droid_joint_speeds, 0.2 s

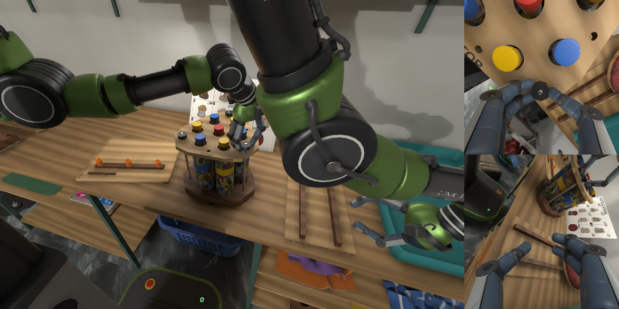R joints 78 22 58 0 -106 -121, 231 -567 177, 41 74 -54, 63 19 75, 32, tips 0 -25 145, 12 24 147, -12 24 147. L joints -63 17 83 -14 -63 -158, 356 -268 237, -1 1 -100, 73 -68 -1, 19, tips 0 18 144, 12 -20 146, -12 -17 145. Torso joints 844. Base. Camera -124 -343 604, 74 18 -64, 24 -97 0

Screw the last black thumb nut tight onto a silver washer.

[0.00, 0.02, -0.03, 0.00, 0.01, 0.00, 0.75, 0.000, 0.000, 0.000, 0.000, 0.000, 0.000, 0.000, 0.000, 0.000, 0.03, 0.01, -0.01, 0.14, 0.03, -0.23, 0.85, 0.000, 0.061, 0.021, 0.000, -0.057, 0.016, 0.000, -0.047, 0.013, 0.000, 0.000, 0.000, 0.00]
